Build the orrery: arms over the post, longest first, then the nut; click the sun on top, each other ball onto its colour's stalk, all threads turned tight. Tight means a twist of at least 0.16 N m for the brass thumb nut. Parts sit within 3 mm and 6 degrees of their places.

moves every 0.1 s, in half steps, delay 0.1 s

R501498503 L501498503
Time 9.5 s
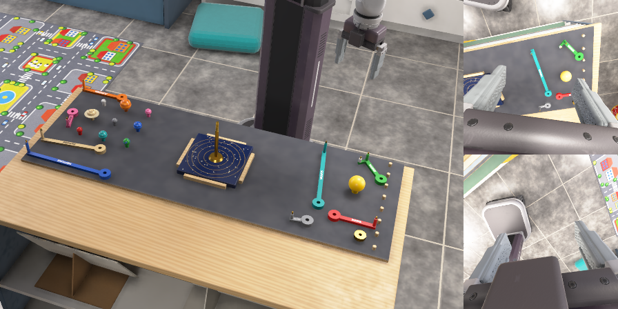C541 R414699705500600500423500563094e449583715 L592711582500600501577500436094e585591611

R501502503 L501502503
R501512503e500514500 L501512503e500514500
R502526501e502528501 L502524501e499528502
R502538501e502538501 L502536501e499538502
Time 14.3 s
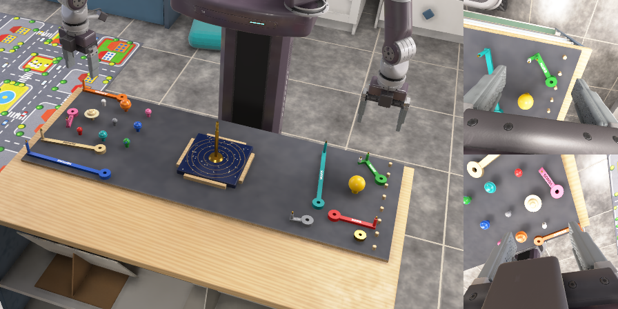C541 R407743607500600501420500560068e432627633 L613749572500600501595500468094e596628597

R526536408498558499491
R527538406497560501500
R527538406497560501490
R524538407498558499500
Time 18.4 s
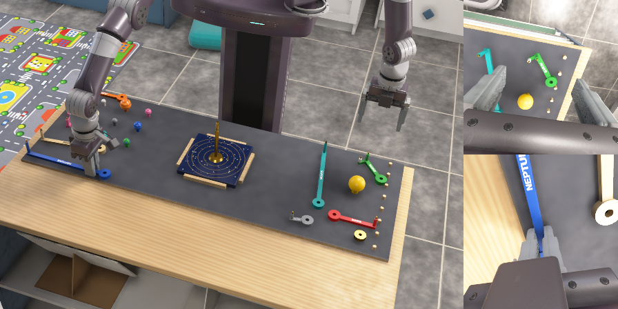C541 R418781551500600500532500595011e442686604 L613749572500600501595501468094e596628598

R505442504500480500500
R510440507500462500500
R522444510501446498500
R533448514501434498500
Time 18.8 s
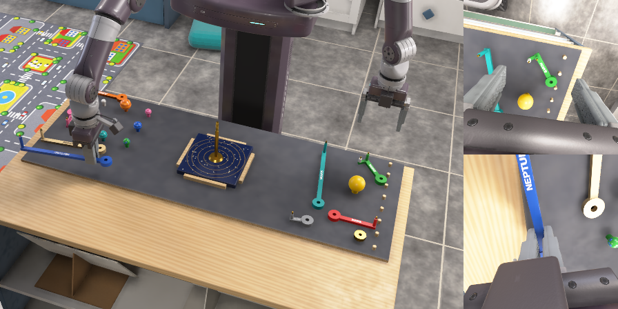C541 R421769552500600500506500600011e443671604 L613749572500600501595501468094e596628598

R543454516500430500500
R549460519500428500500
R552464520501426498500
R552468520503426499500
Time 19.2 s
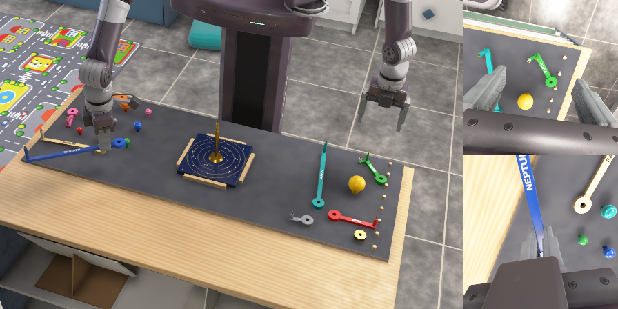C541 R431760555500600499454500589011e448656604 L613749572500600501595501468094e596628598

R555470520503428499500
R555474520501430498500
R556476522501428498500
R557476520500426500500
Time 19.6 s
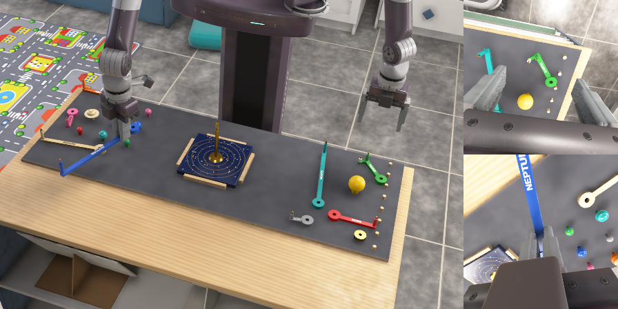C541 R443755559500600500415500552011e455647606 L613749572500600501595501468094e596628598

R557476520500426500500
R557476520501428498500
R558478523501428498500
R557478520501428498500
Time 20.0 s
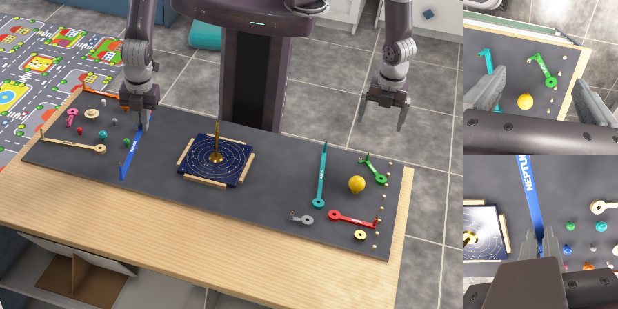C541 R456750563499600500400499500011e463640608 L613749572500600501595501468094e596628598

R557478520501428498500
R557478520501428498500
R554478521500428500500
R554478521500430500500
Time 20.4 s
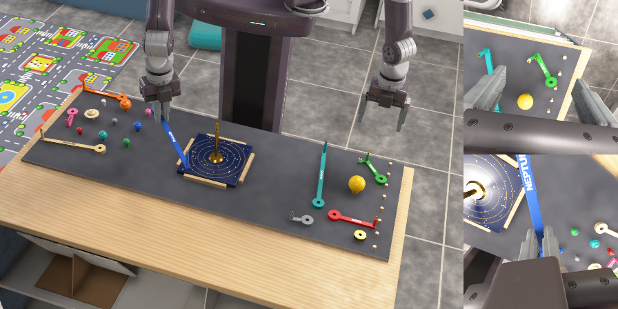C541 R468745567499600500415499448011e471634611 L613749572500600501595501468094e596628598

R557478520501428498500
R557478520501428498500
R557480520501428498500
R559482521501428498500
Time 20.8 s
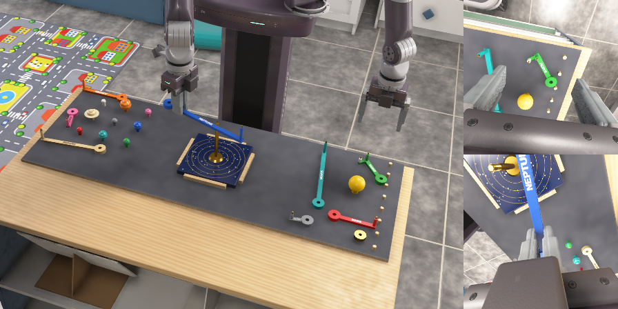C541 R481741571499600500454500411011e478629614 L613749572500600501595501468094e596628598

R559484521499428497500
R558486523499428497500
R558490523500430500500
R557498520500430500500
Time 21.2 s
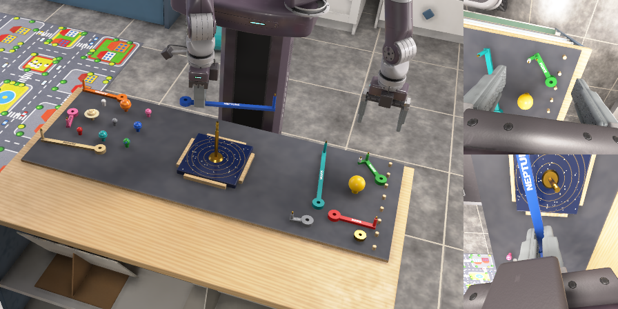C541 R494738576499600500507500400011e486626618 L613749572500600501595501468094e596628598

R545512517501436498500
R530524512501446498500
R514518507499468497500
hold
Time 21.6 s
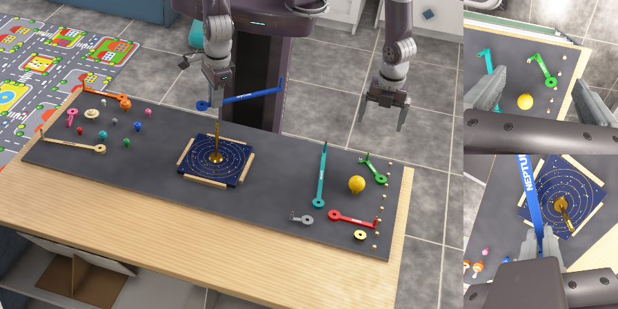C541 R501742578500600500545500410011e490629617 L613749572500600501595501468094e596628598

hold
hold
hold
R521500483
R541504464
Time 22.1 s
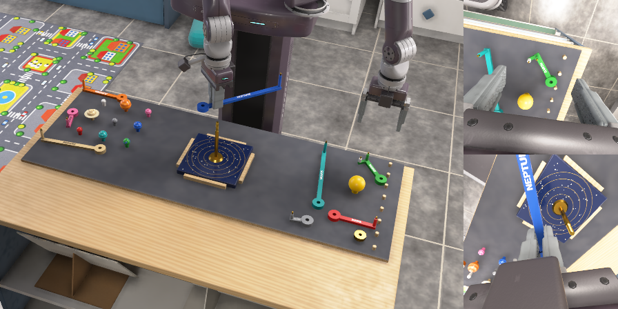C541 R502742578500600500545500411011e491629617 L613749572500600501595501468094e596628598

R547508462
R539512470
R521518483
R507526494
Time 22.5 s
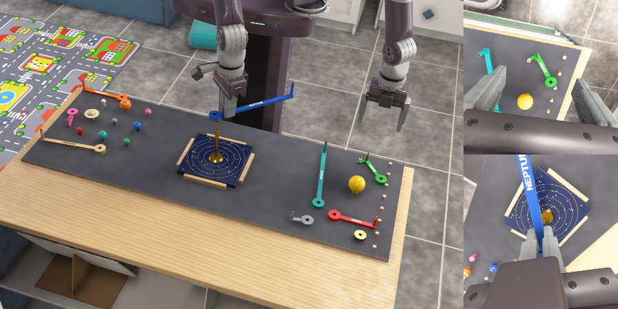C541 R511745570500600500545501411011e496636613 L613749572500600501595501468094e596628598

R500536500
R498546504
R498558504
R499568502
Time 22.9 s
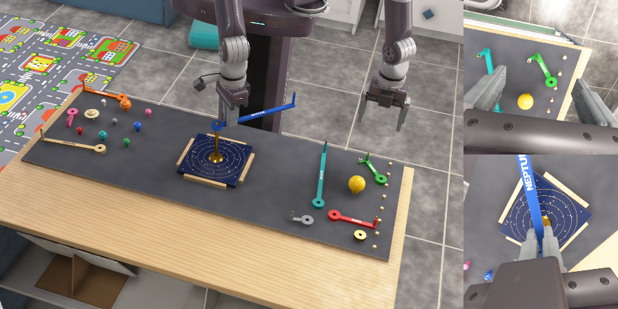C541 R511754570500600500545500410011e497643610 L613749572500600501595501468094e596628598

R499576502
R498578504
R498570504
R498556504
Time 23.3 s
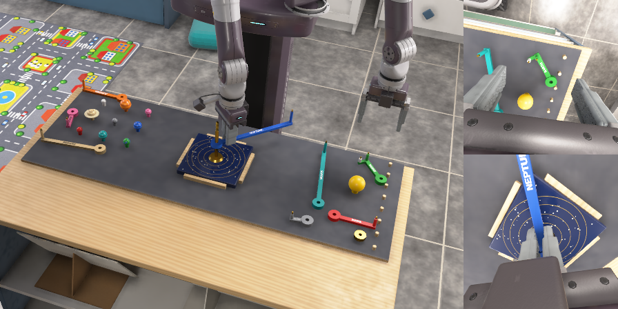C541 R511771570500600500545500411011e499657606 L613749572500600501595501468094e596628598

R498530504500500500500
hold
hold
R498498504
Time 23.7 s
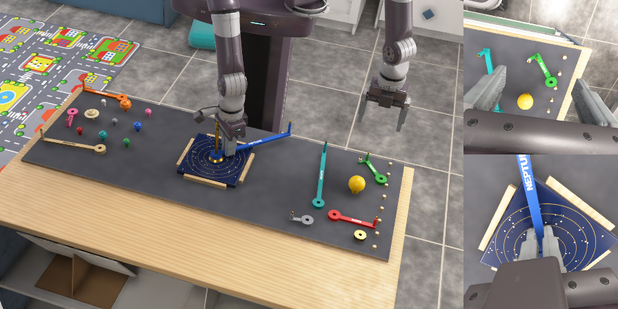C541 R511777570500600500545500411011e499660605 L613749572500600501595501468094e596628598

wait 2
R498498504500500500511 L484504488498464499493
R498494504 L467512471498428499486
R497472501 L461514466498414499500
R498448499 L461514466499412502493
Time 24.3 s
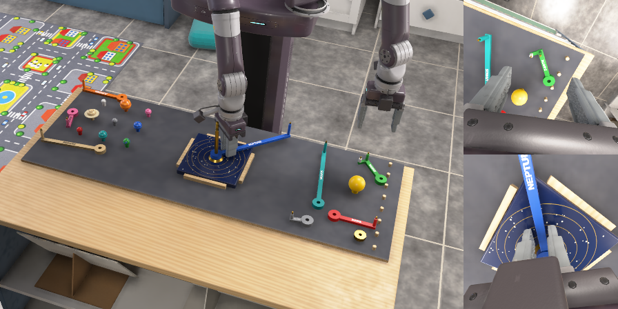C541 R511776570500600500545500411022e499659605 L609751568500600500600500502080e592630594

R500434500 L461516466499410502500
R501432503 L461516466497412501493
R501432503 L461514466497412501500
R499432502 L460514463499410502493
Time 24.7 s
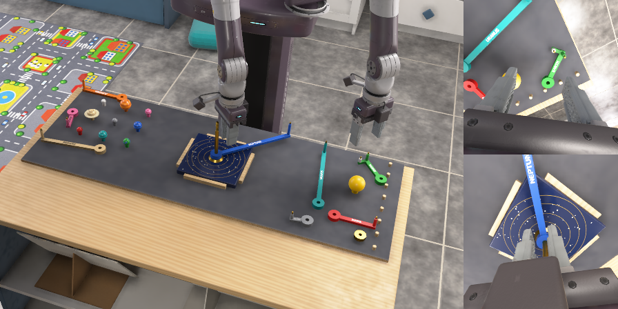C541 R511762570500600500545500411022e498647609 L600755560500600500577500564066e587635588

R499432502502504501500 L460514463499412502500
R496430500500516500500 L461514466499412502493
R481426502500546500500 L461514466497410501500
R461430503502576501500 L461514466498410499494
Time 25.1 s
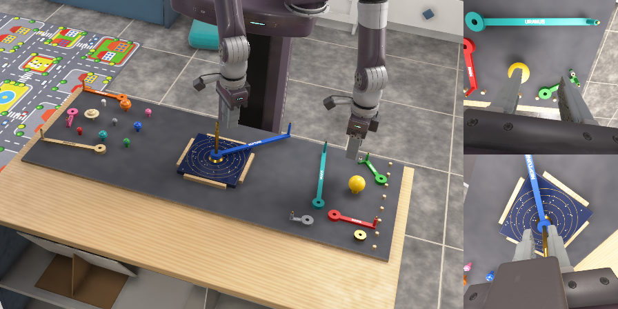C541 R511747570500600500536500407022e495635613 L592758552500600500521500598052e582639583

R437452503502590501500 L460514468500410500500
R416478504500596500500 L459514465499410502493
R407500504500596500500 L459514465497412501500
R407514504502596501500 L461514466497412501493
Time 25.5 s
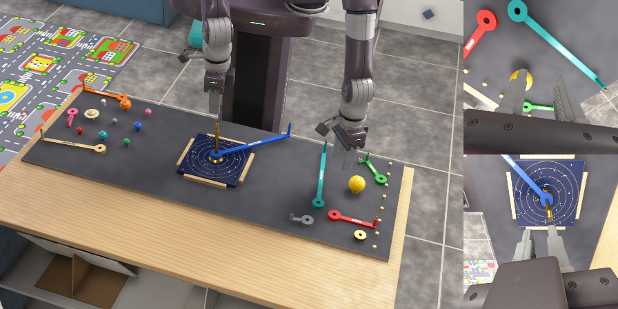C541 R496739570501600500470500405022e485629615 L584762544500600501455500590039e576645578

R408524507501596503500 L464514465497410501500
R411528506501594503500 L463514467499412502494
R411530506499594502500 L464512469499420502500
R412530504499594502503 L470510475500430500500
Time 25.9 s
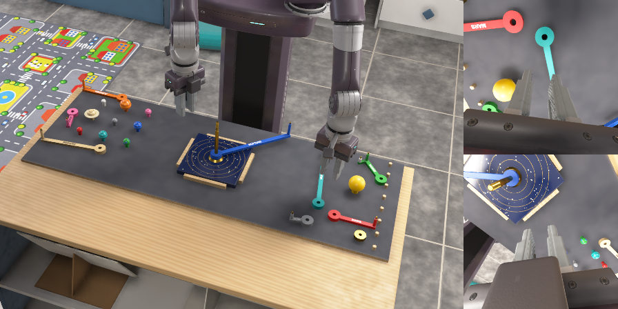C541 R476744571500600501415501448022e474632613 L576766536500600500410500544026e571651575

R411530506499594502500 L481506484498458499500
R413530505499594502500 L494500495498486499500
R413530505499594502500
R411532506501594503500
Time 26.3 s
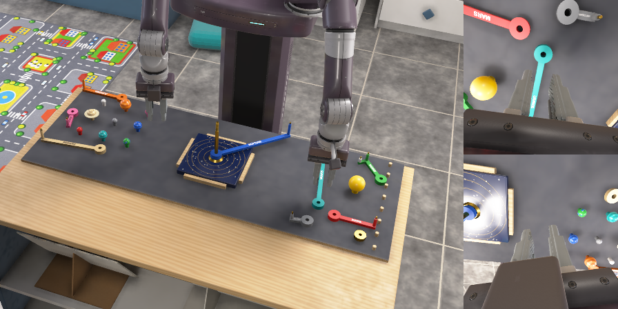C541 R457751571500600500401500517025e462637611 L573767533500600500402500519026e569653574

R409532505499596502500
R410530503499596502500
R412530504499596502500
R412532504499594502500
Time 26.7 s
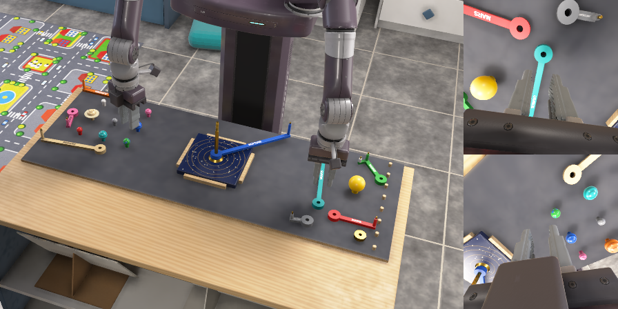C541 R438758572500600501437500578025e450645610 L573767533500600500402500519026e569653574

R412532504499594502500
R414530503499592502500
R425526504499580502500
R443520504499560502500
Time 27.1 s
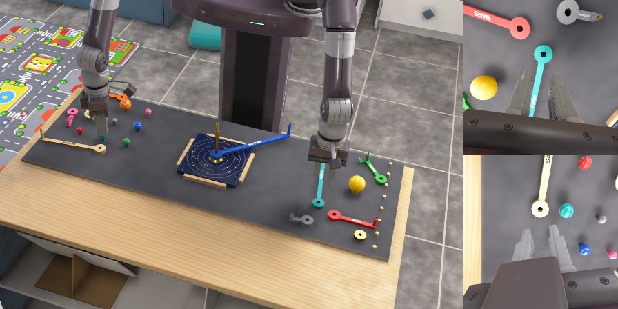C541 R419765573500600501501499600025e438654611 L573767533500600500402500519026e569652574

R468510502499534502500
L501498503
hold
hold
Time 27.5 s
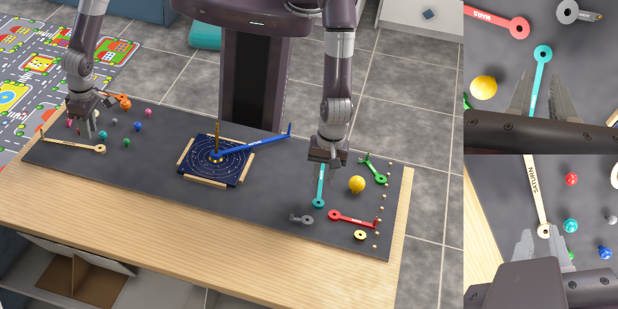C541 R414767573500600500523500597025e436656612 L573767533500600500402500519026e569652574

hold
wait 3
L501496503
hold
hold
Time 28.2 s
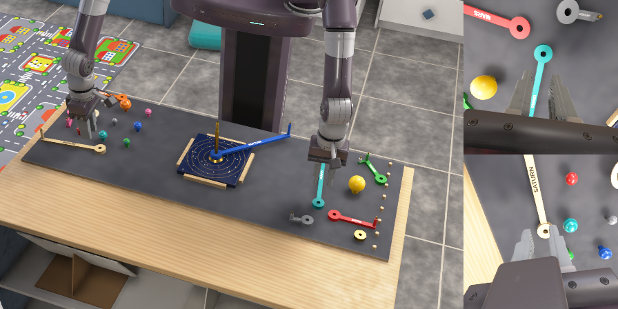C541 R414767573500600500523500597025e436656612 L573767533500600500402500519026e569652574

hold
L502520514
L504542524
L504556520
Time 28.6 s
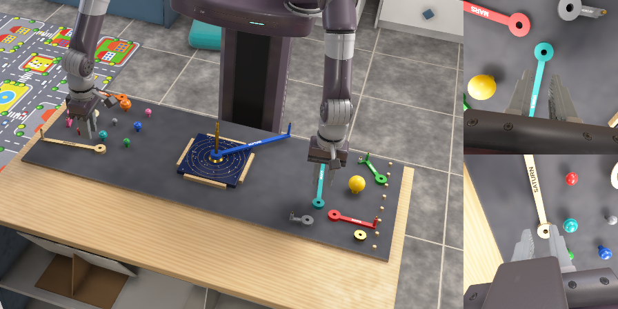C541 R414767573500600500523500597025e436656612 L573771535500600500402500519026e569655573

L504558511
L502550505
L501534503
L499518502
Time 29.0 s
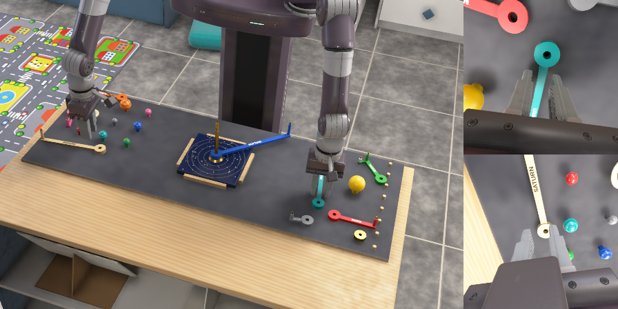C541 R414767573500600500523500597025e436656612 L573782537500600500402500519026e570664572

hold
hold
L501498503500502500474
hold
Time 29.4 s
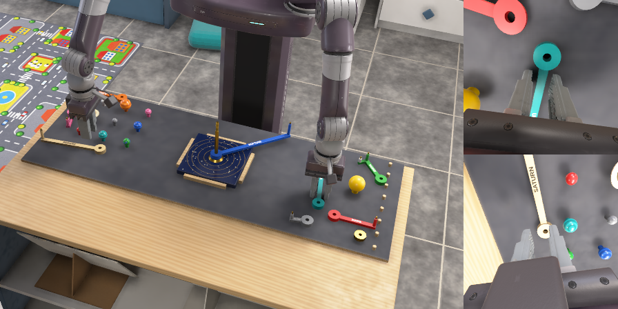C541 R414767573500600500523500597025e436656612 L573783537500600500402500520011e570665572

L501498503500500500500
hold
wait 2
L500476500
L499454502500504500500
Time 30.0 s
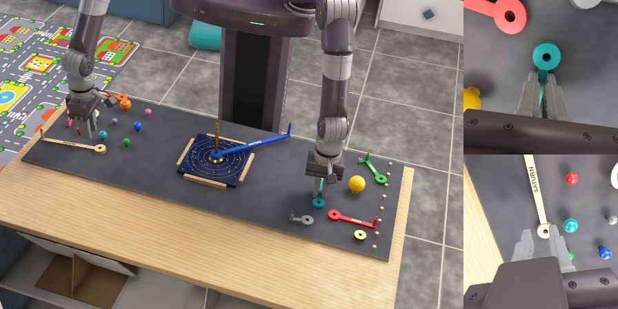C541 R414767573500600500523500597025e436656612 L574782537500600500402500520011e570663572

Re496498494 L496444503500520500500e497476505
L491446505500540500500
L481450507500558500500
L471456510502570501500
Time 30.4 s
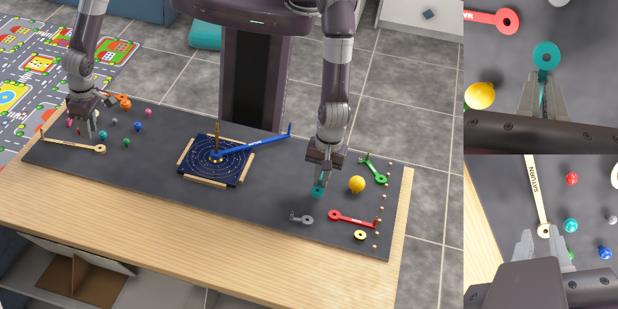C541 R414767573500600500523500597025e436656611 L571770537500600500411500546011e568654575

L463460513502574501500
L460466514500572500500
L456470514500572500500
L455472516502574501500
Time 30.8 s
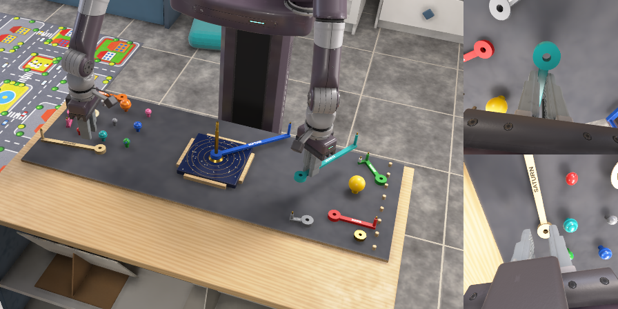C541 R414767573500600500523500597025e436656611 L563763540500600500449500586011e563646578

L455476516502574501500
L453478515500574500500
L451480514500572500500
L450480516500574500500
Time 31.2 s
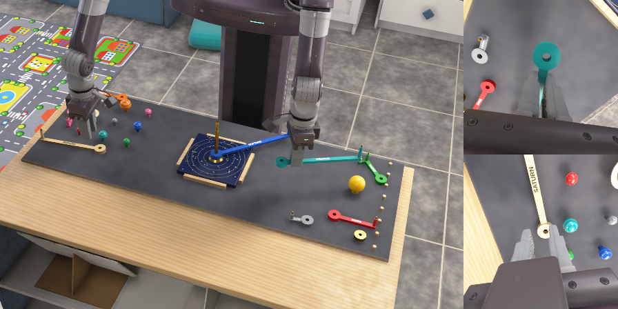C541 R414767573500600500523500597025e436656611 L552758542500600500502500600011e556642580

L452482517500574500500
L452482517502574501500
L453482515502572501500
L451482514500572500500
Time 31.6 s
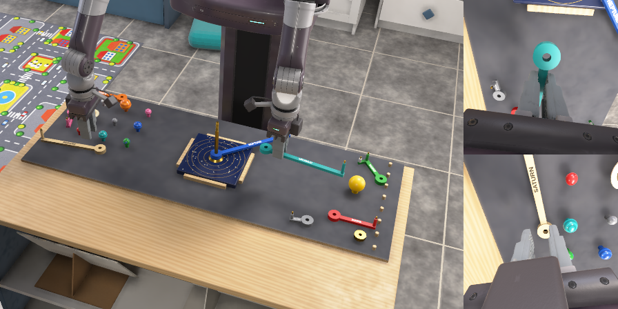C541 R414767573500600500523500597025e436656611 L542755546500600500555500584011e549638583

L450484516500572500500
L452484517500574500500
L453484515500574500500
L450482516502574501500
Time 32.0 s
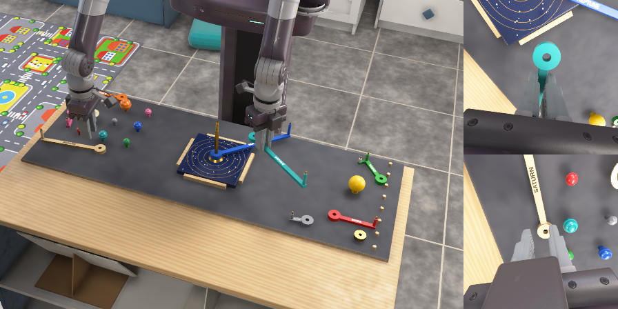C541 R414767573500600500523500597025e436656611 L531751549501600500591500542011e543636586

L450482516502574501500
L451484514500572500500
L452484517500572500500
L452482517499574502500
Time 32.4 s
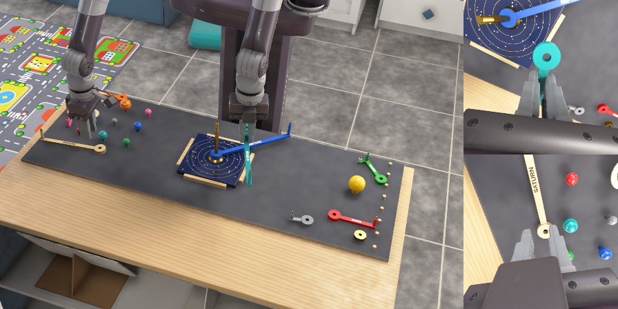C541 R414767573500600500523500597025e436656611 L520748552501600500599499488011e537634590

L451482514499574502500
L451484514500574500500
L452484517500574500500
L453484515500572500500
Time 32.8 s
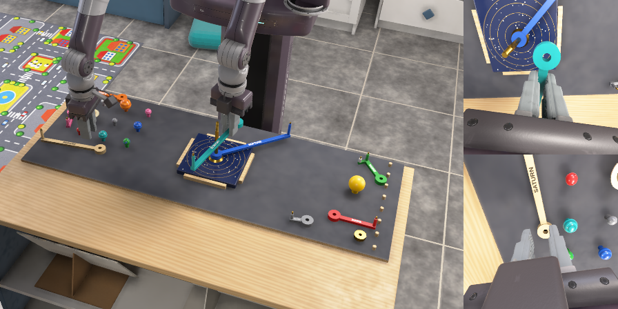C541 R414767573500600500523500597025e436656611 L509745555500600500577500437011e531633593

L456484514500568500500
L460486514502560501500
L478490509502536501500
L494496504500512500500
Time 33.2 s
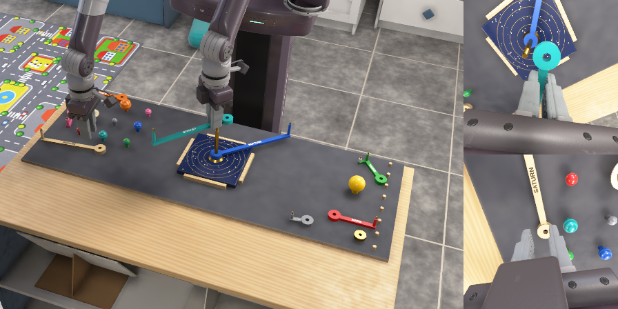C541 R413767573500600500523500597025e436656611 L501742557501600501545500411011e527633595

L502498501
hold
hold
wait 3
L504500502
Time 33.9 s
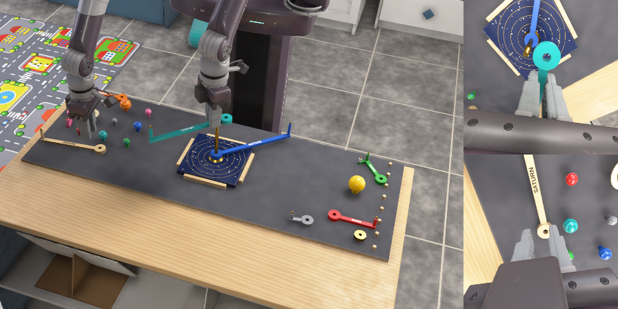C541 R413767573500600500523500597025e436656611 L501742557501600500545500411011e527633595

hold
hold
hold
R492516507 L483506516499500502500
R483538512500498500500 L467514528
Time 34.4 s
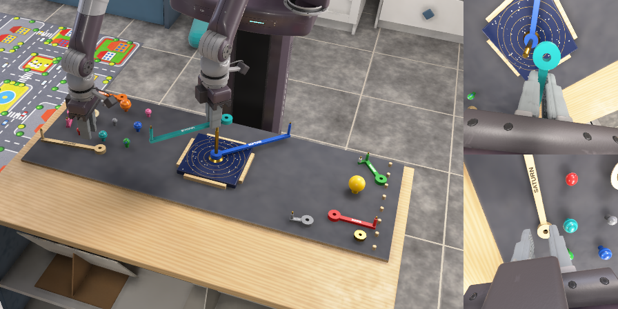C541 R413767573500600500523500597025e435657611 L500743557500600500545500411011e526633596

R486550511500496500500 L472520526
R493552506500496500500 L486524515
R498546504 L497534505
R502532501 L502542501
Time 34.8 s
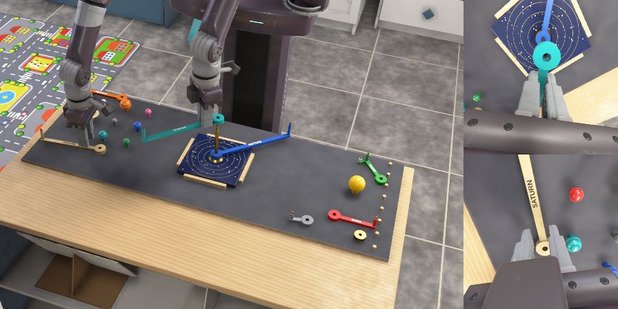C541 R410779575501600501520499598025e433667611 L495748562500600500545500411011e522637596

R502516501 L502550501
R502502501499500502475 L502558501
L502568501
L502578501
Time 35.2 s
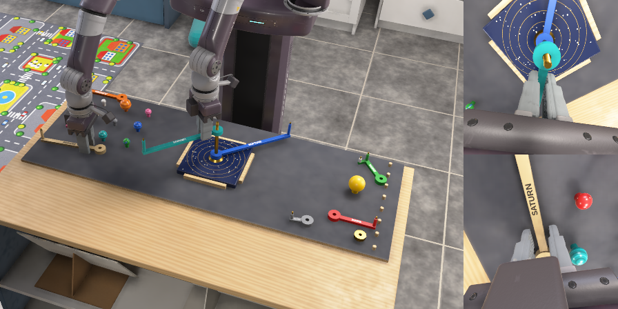C541 R410782575500600500520500598011e433669610 L495760562500600500545500411011e520647593

L502572501
L502558501
L502532501
L502508501
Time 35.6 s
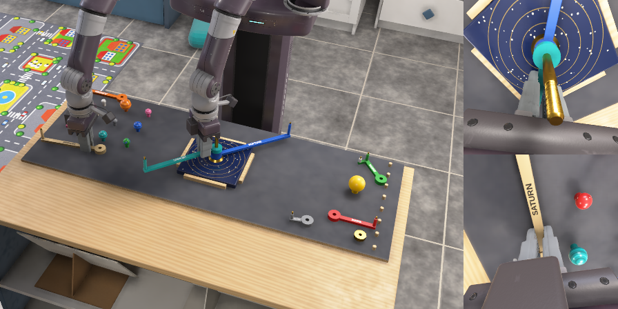C541 R410782575500600500520500598011e433669610 L495775562500600500545500411011e518657590

hold
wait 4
R504498502
R504496500
hold
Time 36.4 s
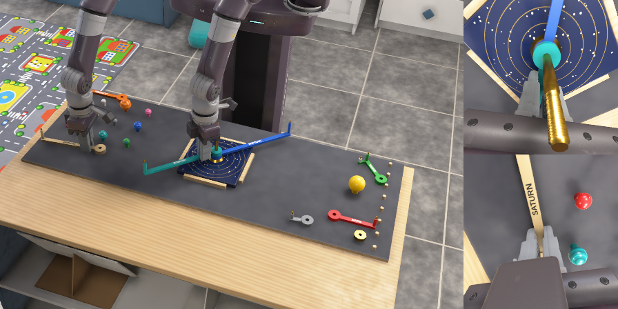C541 R411782575500600500520500598011e433669610 L495775562500600500545500411011e518657590

R502498501
hold
R502494501 L502498501500500500511
R502476501
R504456502 L502494501
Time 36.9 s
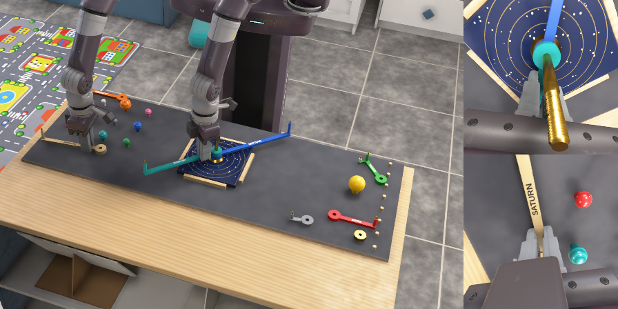C541 R411781575500600501520500598011e433667610 L495775562500600500545500411022e518657590

R513442502500498500500 L502474501
R530440501500496500500 L504450502500498500500
R558440499500492500500 L505432503500486500500
R583444498500490500500 L506422501500472500500
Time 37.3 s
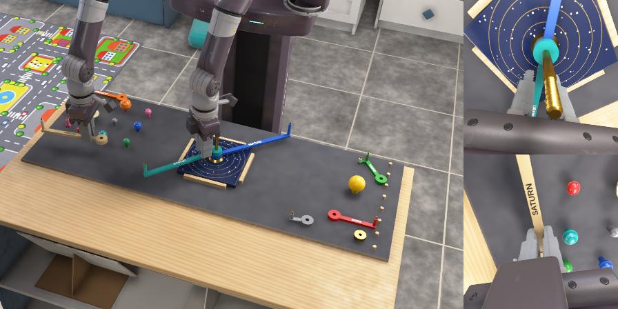C541 R415770575499600500518500598011e438654611 L495768562500600500547500412022e519649592

R598450500501490498500 L512412497500460500500
R600454499501490498500 L522404491502448501500
R602460500501490498500 L543412480502444501500
R603462498501490498500 L561428469500442500500
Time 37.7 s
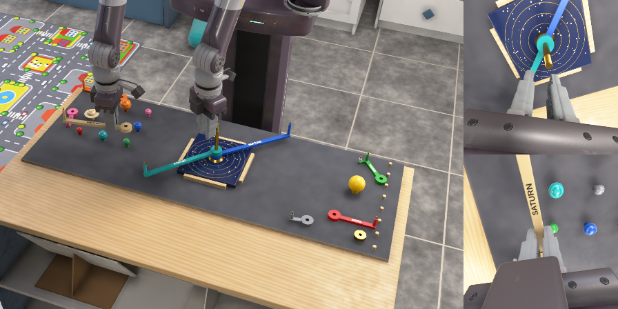C541 R435759574499600500511500599011e451643610 L498749560499600500572500431022e526635595

R606462497501490498500 L580456458501440498500
R606462497501490498500 L591484453501440498500
R603464498500490500500 L593508454500442500500
R603464498500490500500 L593522454500442500503
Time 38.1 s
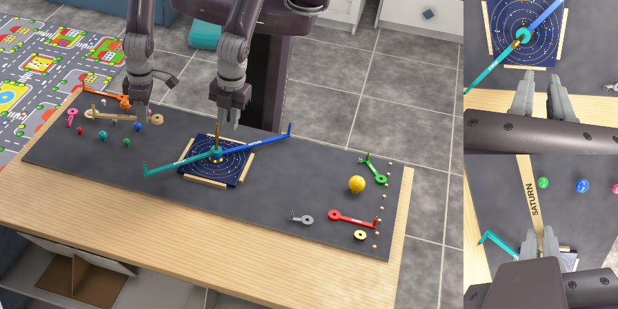C541 R458751574499600500503500600011e466635611 L515741551500600500595500468022e537631591

R603464498501490498500 L590528454501444498500
R603466498501490498500 L589532454501442498500
R605468499501490498500 L589534454498442499500
R600472499501490498500 L590534454498442499500
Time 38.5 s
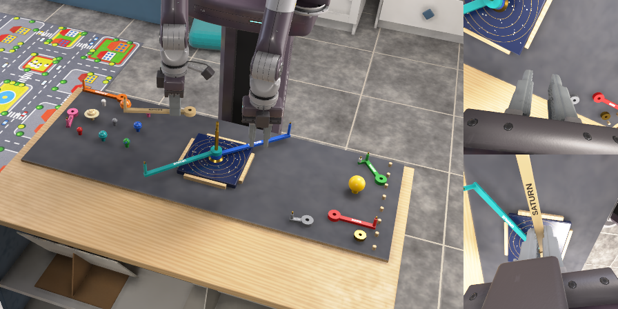C541 R480744573499600500496500600011e479630614 L535748541499600501599501511025e548637583

R582484499501492498500 L590534454498442499500
R560498500501494498500 L589534454498442499500
R530502501 L589534454499442497500
R509500500 L588534455499442497500
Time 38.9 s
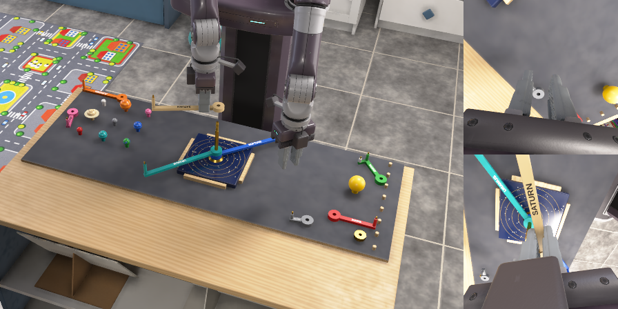C541 R495742573499600501490499600011e487630615 L554755531499600501586500551025e559646576

L588534455498442499500
L590534456498442499500
L590534456498442499500
L585532456498444499500
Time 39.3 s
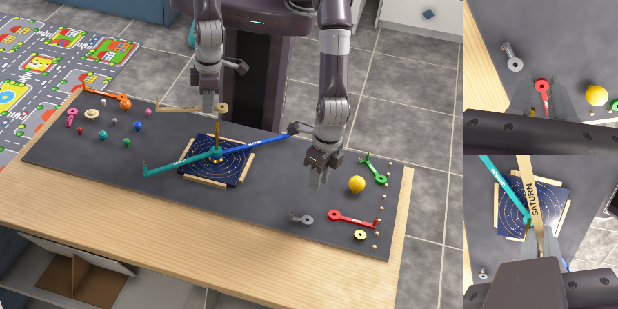C541 R496742573500600500490500600011e487630615 L573763521499600501556500583025e570659571

L569526466499456497500
L551518476499466497500
L528510489
L508502497498494499500
